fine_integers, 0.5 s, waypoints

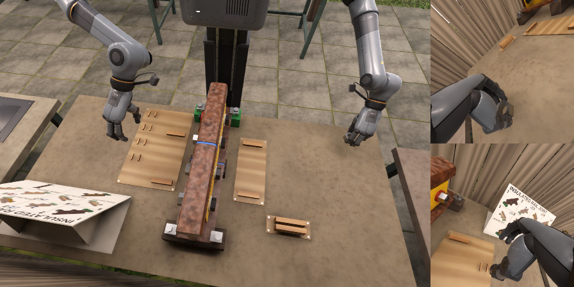R 481 -248 212, 0 1 -100, 94 -34 0, 57, tips 17 10 123, 27 83 124, 6 84 124, -13 40 66. L 295 549 57, 0 1 -100, -98 18 0, 30, tips 16 -20 123, 25 -67 125, 6 -67 124, -13 -42 57. Base. Camera 840 87 795, -51 -8 -86, -15 99 0
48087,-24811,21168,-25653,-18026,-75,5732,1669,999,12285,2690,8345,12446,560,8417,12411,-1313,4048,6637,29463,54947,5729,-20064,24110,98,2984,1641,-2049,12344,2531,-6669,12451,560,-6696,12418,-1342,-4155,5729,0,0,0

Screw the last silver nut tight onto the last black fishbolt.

48101,-24840,21165,-25650,-18025,-77,5770,1676,968,12286,2654,8364,12446,560,8431,12414,-1337,4062,6557,35948,46233,10056,-19715,24280,50,1519,1999,-5265,11346,2436,-4930,11871,560,-5196,11814,-1329,-4154,5719,1,0,0
